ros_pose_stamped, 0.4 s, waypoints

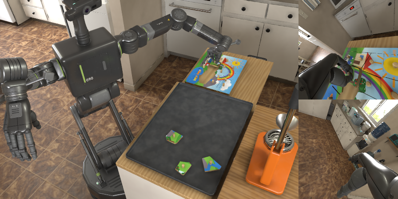R 529 -349 460, 0 0 -100, 92 -39 0, 96, tips 15 -12 123, 21 106 124, 4 106 125, -13 107 122, -28 104 102. L 94 772 18, -1 0 -100, 97 -24 -1, 4, tips 15 -35 124, 24 -52 126, 6 -56 126, -10 -42 57, -22 -41 52. Base. Camera 1195 -278 1102, -66 32 -68, 51 86 -8
right_pose: {position: {x: 0.5294, y: -0.3488, z: 0.4604}, orientation: {x: -0.833, y: -0.553, z: 0.001, w: 0.000}}
right_gripper: {position: 0.0960}
right_thumb: {thumb_x: 0.0149, thumb_y: -0.0120, thumb_z: 0.1231}
right_index: {index_x: 0.0211, index_y: 0.1056, index_z: 0.1242}
right_middle: {middle_x: 0.0040, middle_y: 0.1063, middle_z: 0.1253}
right_ring: {ring_x: -0.0125, ring_y: 0.1067, ring_z: 0.1216}
right_little: {little_x: -0.0281, little_y: 0.1044, little_z: 0.1022}
left_pose: {position: {x: 0.0939, y: 0.7721, z: 0.0184}, orientation: {x: -0.787, y: -0.616, z: 0.005, w: 0.004}}
left_gripper: {position: 0.0037}
left_thumb: {thumb_x: 0.0154, thumb_y: -0.0350, thumb_z: 0.1242}
left_index: {index_x: 0.0238, index_y: -0.0516, index_z: 0.1257}
left_middle: {middle_x: 0.0058, middle_y: -0.0557, middle_z: 0.1255}
left_ring: {ring_x: -0.0096, ring_y: -0.0417, ring_z: 0.0575}
left_little: {little_x: -0.0217, little_y: -0.0410, little_z: 0.0519}
base: {forward: 0.0000, left: 0.0000, turn_left: 0.000}

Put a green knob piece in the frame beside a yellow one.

right_pose: {position: {x: 0.5296, y: -0.3489, z: 0.4603}, orientation: {x: -0.833, y: -0.553, z: 0.001, w: 0.001}}
left_pose: {position: {x: 0.0939, y: 0.7766, z: 0.0122}, orientation: {x: -0.808, y: -0.589, z: 0.013, w: 0.019}}
left_gripper: {position: 0.0000}
left_thumb: {thumb_x: 0.0163, thumb_y: -0.0417, thumb_z: 0.1224}
left_index: {index_x: 0.0229, index_y: -0.0485, index_z: 0.1246}
left_middle: {middle_x: 0.0065, middle_y: -0.0519, middle_z: 0.1235}
left_ring: {ring_x: -0.0097, ring_y: -0.0418, ring_z: 0.0574}
left_little: {little_x: -0.0211, little_y: -0.0402, little_z: 0.0525}
base: {forward: 0.0001, left: 0.0000, turn_left: 0.000}
